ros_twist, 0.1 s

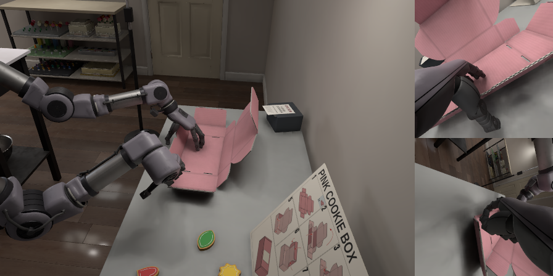R 560 -151 840, 50 2 -87, -4 100 0, 0, tips 32 78 95, 26 110 121, 5 40 64, -11 38 59, -27 36 54. L 667 65 819, -8 -6 -99, -83 56 4, 96, tips 15 13 121, 25 -101 126, 5 -110 124, -16 -106 122, -40 -102 103. Base. Camera 304 -843 1506, 37 74 -56, 90 -44 2

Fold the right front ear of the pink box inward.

right_twist: {linear: {x: 0.098, y: -0.027, z: 0.029}, angular: {x: 0.00, y: 0.00, z: 0.00}}
right_gripper: {position: 0.000}
right_thumb: {thumb_x: 0.000, thumb_y: 0.000, thumb_z: 0.000}
right_index: {index_x: 0.000, index_y: 0.000, index_z: 0.000}
right_middle: {middle_x: 0.000, middle_y: 0.000, middle_z: 0.000}
right_ring: {ring_x: 0.000, ring_y: 0.000, ring_z: 0.000}
right_little: {little_x: 0.000, little_y: 0.000, little_z: 0.000}
left_twist: {linear: {x: 0.000, y: 0.000, z: 0.000}, angular: {x: 0.00, y: 0.00, z: 0.00}}
left_gripper: {position: 0.096}
left_thumb: {thumb_x: 0.000, thumb_y: 0.000, thumb_z: 0.000}
left_index: {index_x: 0.000, index_y: 0.000, index_z: 0.000}
left_middle: {middle_x: 0.000, middle_y: 0.000, middle_z: 0.000}
left_ring: {ring_x: 0.000, ring_y: 0.000, ring_z: 0.000}
left_little: {little_x: 0.000, little_y: 0.000, little_z: 0.000}
cmd_vel: {linear: {x: 0.000, y: 0.000}, angular: {z: 0.00}}
